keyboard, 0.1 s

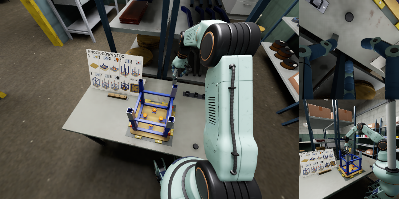R 192 567 583, -2 100 -2, -100 -2 6, 49, tips 0 -32 146, 28 16 146, -28 16 146. Base. Camera 783, 0 84 55, 100 0 0

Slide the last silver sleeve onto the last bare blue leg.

> d4 f17 w14 q1
